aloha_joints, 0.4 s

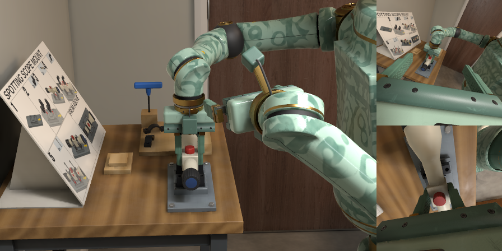R joints 89 18 -86 92 -135 112 128, 479 -39 73, 0 0 -100, -100 0 0, 36. L joints 20 63 18 113 -68 90 -67, 397 285 327, 19 -96 -18, -97 -21 10, 110. Torso joints 319. Base. Camera 510 1241 666, -2 -93 -37, -100 3 -1
[0.353, 1.104, 0.317, 1.977, -1.191, 1.567, -1.167, 1.00, 1.559, 0.307, -1.495, 1.609, -2.349, 1.960, 2.227, 0.32, 0.319, 0.000, 0.000, 0.000]

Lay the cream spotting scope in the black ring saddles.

[0.352, 1.104, 0.318, 1.978, -1.191, 1.567, -1.167, 1.00, 1.526, 0.310, -1.507, 1.608, -2.368, 1.931, 2.239, 0.23, 0.319, 0.000, 0.000, 0.000]
